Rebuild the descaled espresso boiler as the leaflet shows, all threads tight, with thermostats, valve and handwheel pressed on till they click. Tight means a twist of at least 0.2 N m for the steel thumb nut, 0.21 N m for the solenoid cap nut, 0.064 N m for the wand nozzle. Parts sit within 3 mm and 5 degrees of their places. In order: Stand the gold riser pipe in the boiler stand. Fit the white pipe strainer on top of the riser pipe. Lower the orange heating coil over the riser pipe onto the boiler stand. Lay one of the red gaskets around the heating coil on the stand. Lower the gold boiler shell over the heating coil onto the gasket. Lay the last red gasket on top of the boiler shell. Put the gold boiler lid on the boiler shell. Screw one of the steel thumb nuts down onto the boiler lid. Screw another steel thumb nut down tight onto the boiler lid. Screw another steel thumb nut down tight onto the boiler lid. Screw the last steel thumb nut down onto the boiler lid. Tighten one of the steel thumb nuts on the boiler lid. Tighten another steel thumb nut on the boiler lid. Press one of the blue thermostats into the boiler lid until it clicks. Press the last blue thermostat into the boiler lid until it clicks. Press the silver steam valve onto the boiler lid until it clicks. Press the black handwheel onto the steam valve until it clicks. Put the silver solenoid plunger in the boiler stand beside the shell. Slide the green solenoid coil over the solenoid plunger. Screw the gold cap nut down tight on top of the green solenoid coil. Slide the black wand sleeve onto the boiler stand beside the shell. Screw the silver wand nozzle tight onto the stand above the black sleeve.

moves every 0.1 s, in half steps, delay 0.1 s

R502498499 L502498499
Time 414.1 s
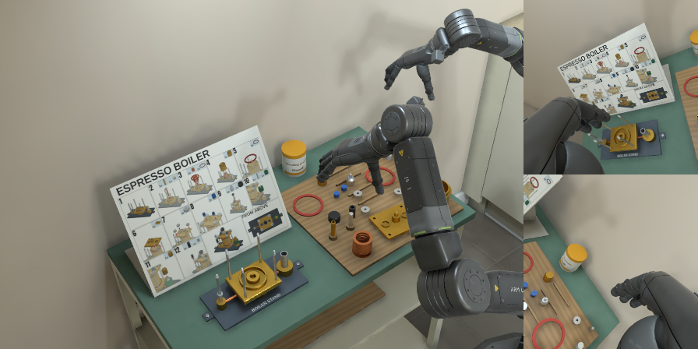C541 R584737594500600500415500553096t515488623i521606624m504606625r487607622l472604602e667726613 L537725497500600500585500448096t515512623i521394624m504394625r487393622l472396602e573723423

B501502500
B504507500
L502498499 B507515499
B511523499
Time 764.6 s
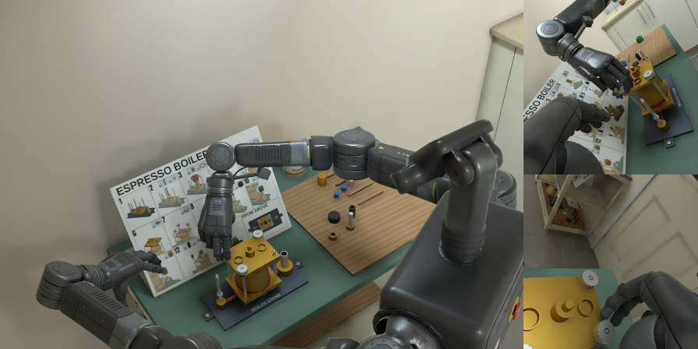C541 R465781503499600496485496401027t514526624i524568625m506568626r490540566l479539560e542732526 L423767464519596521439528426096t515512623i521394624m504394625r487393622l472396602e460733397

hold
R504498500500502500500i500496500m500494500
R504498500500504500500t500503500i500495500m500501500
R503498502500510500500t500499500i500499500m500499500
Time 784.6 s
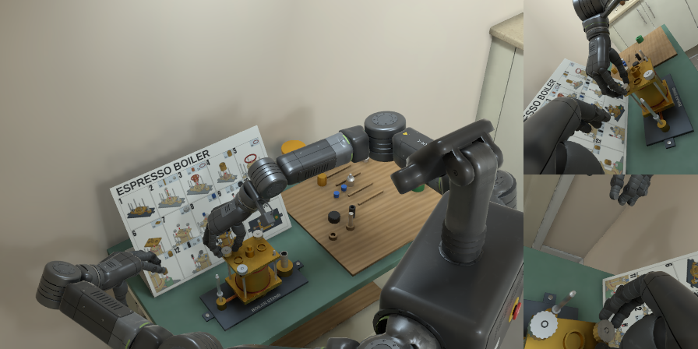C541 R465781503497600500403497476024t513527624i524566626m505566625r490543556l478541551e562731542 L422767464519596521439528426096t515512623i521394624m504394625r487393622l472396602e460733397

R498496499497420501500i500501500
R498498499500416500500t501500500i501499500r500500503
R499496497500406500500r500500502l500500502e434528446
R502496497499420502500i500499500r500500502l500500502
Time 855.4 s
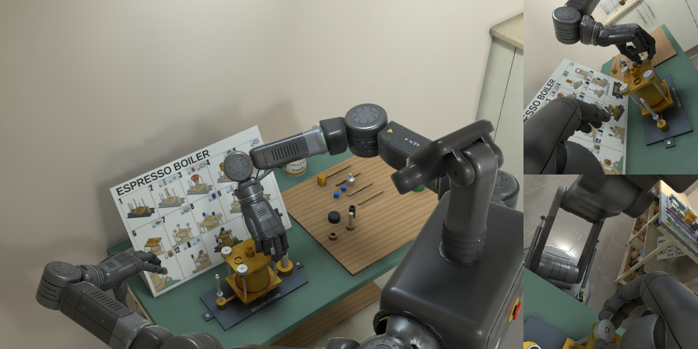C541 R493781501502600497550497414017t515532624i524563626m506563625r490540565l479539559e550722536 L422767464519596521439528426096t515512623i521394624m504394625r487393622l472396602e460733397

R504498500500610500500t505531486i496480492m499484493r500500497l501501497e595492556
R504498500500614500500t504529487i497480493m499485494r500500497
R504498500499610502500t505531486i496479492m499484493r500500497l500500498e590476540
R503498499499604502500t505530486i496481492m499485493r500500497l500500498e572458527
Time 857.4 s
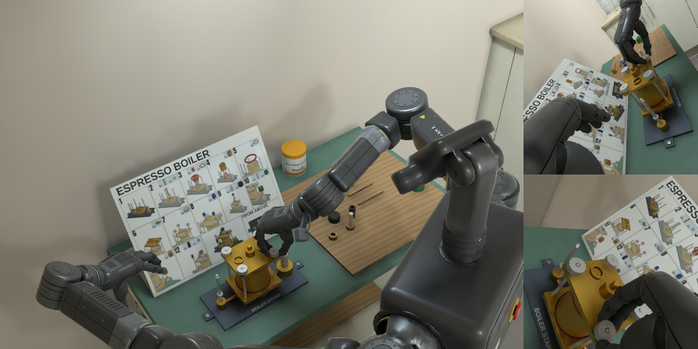C541 R494781501496600501405496531015t514532624i525562626m506561625r490543556l478542551e575721548 L423767464519596521439528426096t515512623i521394624m504394625r487393622l472396602e460733397

R502498501501544498500t506529488m500488495
R502498501501574498500t506528488
R500498500500560500500t505525490i497484494m500490496
Rt505520493i497487496m500493497
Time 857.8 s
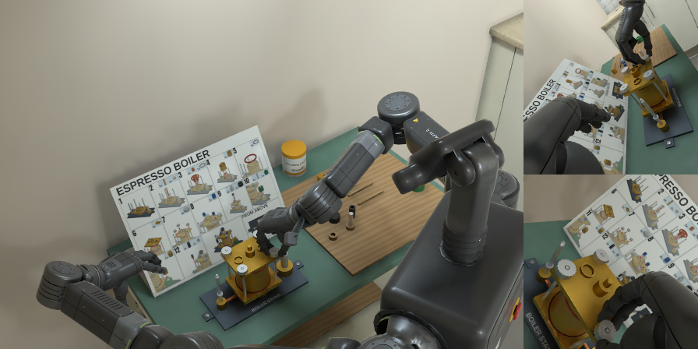C541 R494781501497600502417497555015t514532624i525562625m506561625r490543556l478542551e568723546 L423767464519596521439528426096t515512623i521394624m504394625r487393622l472396602e460733397

R503498502500506500500t507522492m499491496
R503498502t508524491i496487495
hold
R502498501500522500500t507523492
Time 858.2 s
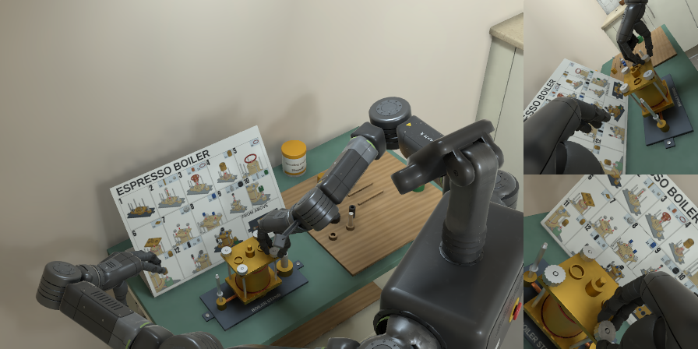C541 R494781500497600502424497565015t513532624i525561626m506561625r490543556l478542551e565724544 L423767464519596521439528426096t515512623i521394624m504394625r487393622l472396602e460733397

R502498501500564500500e441512466
R502498501501572498500t507525491i497485495
R502498501503544499500
hold
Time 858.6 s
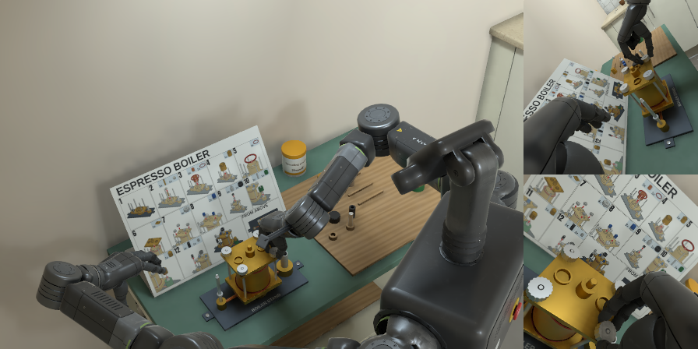C541 R493781500498600503448497585015t513532624i524561626m505561625r490543556l478542551e556726539 L423767464519596521439528426096t515512623i521394624m504394625r487393622l472396602e460733397

R503498502500502500500
Rt509524491i497487495
R503498502500508500500t509523492e493492496
R504500500500542500500e463470477
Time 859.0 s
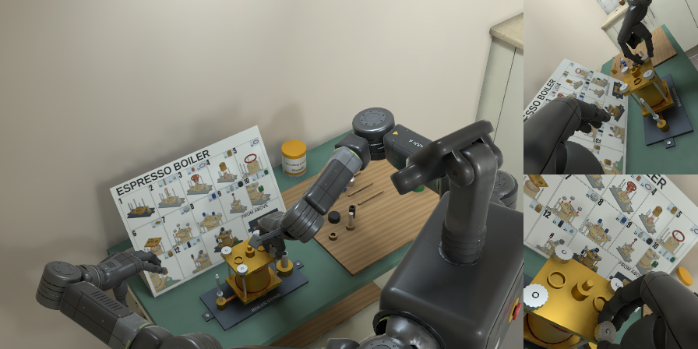C541 R493781500498600503454497588015t512532624i524561626m505561625r490543556l478542551e555727538 L423767464519596521439528426096t515512623i521394624m504394625r487393622l472396602e460733397

R503500499500574500500t510522492m500492497e439450458
R503498499501562498500e451460465
hold
hold
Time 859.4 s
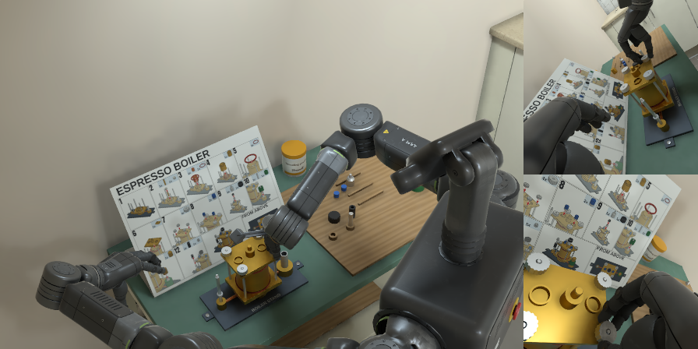C541 R493781500499600504488496599015t511532624i524561626m506562625r490543556l478542551e546720532 L422767464519596521439528426096t515512623i521394624m504394625r487393622l472396602e460733397

Rt512523492m500491496
hold
R503498499500514500500e491488492
R502498501500538500500e474470476
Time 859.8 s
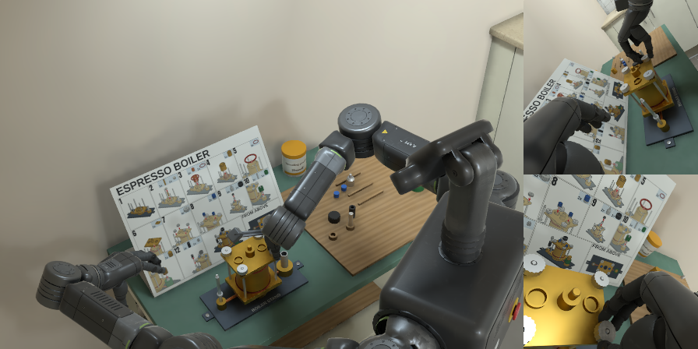C541 R494781500500600504490496599015t512532624i524562626m506561625r490543556l478542551e546720532 L423767464519596521439528426096t515512623i521394624m504394625r487393622l472396602e460733397

R500498500500542500500e474466476
R500498500500526500500
Rt514523491i497485494
hold
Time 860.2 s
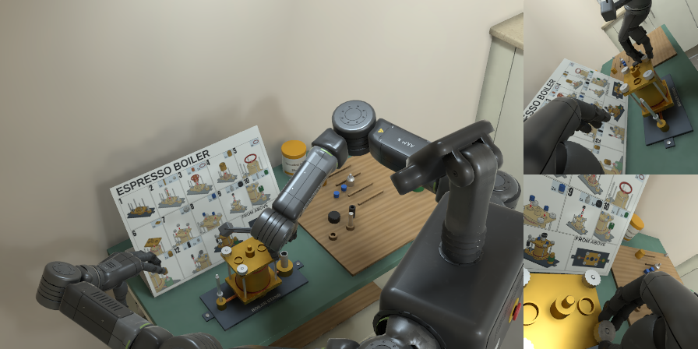C541 R494781500501600504511496599015t510532624i524561626m506562625r490543556l478542551e542715528 L422767464519596521439528426096t515512623i521394624m504394625r487393622l472396602e460733397

hold
R500498500499516502500t515525490m499490496e492486491
R500498500499530502500t516526490e481472477
R500498500500526500500i497484494
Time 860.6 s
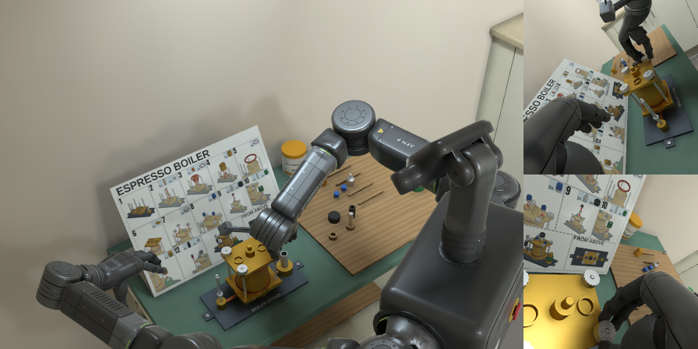C541 R494781500501600503515497599015t510532624i523561625m506561625r490543556l478542551e541714528 L423767464519596521439528426096t515512623i521394624m504394625r487393622l472396602e460733397

Rt516526489
hold
hold
R502498501500522500500t517525490e488482484
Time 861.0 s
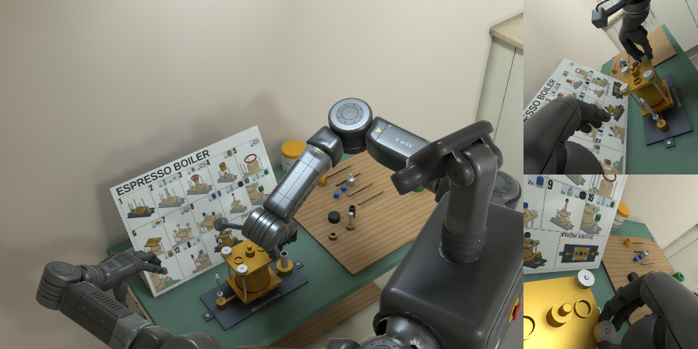C541 R493781500501600503525497597015t510532623i523562625m505561625r490543556l478542551e539711526 L423767464519596521439528426096t515512623i521394624m504394625r487393622l472396602e460733397

R500498500500540500500e483474477
R500498500502532501500
Rt517524490i498484494m501493496
R499498502499504502500t516523491i498485494m501493497
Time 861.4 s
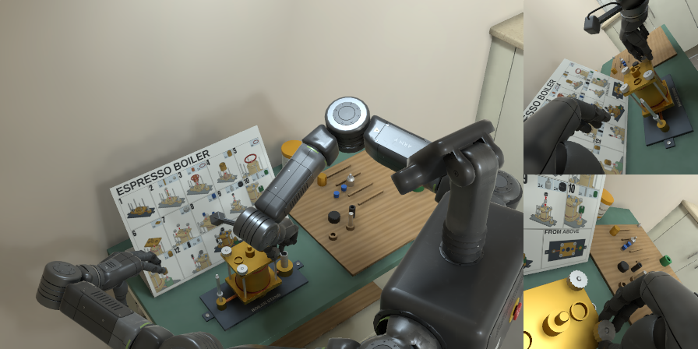C541 R494781500502600503542496591014t511533623i523562626m505560625r490543556l478542551e537708523 L423767464519596521439528426096t515512623i521394624m504394625r487393622l472396602e460733397

Rm500494497
Rt516522492i496484494
Rt508511497i498492498m500497499
R499498502500500500500t501500500i500500501m501500500
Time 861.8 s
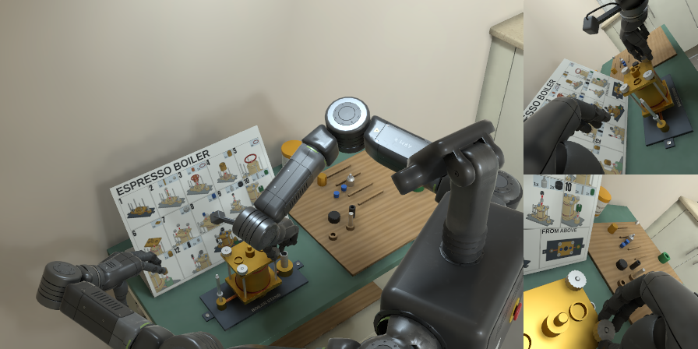C541 R494782500502600503543497590014t511533623i524562625m505560624r490543556l478542551e537708523 L423767464519596521439528426096t515512623i521394624m504394625r487393622l472396602e460733397

R499498502500492500500t500499500i500501500m501501500
R499498502500478500500t501498500i500502500m500501500
R499498502501452503500t502498500i500502499m500502500e514480512
R502498501499420502500t502498500i500503500m500502500
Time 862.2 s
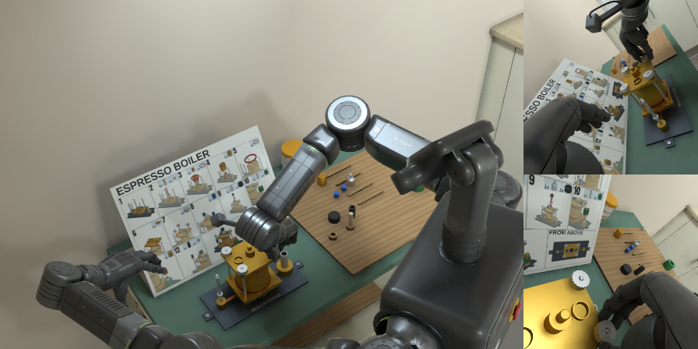C541 R493782500502600503533497594019t509530623i525564626m506563625r490543556l478542551e538707523 L423767464519596521439528426096t515512623i521394624m504394625r487393622l472396602e460733397

R504498500500398500500t503495500i500505499m500505499r500498504l500499503e542460535
R506496501500392500500t504495501i499503500m500506500
R506496501500390500500t503497501m500504500r500498507l501498506
R503498502499392502500m500501501l500499503e578478556
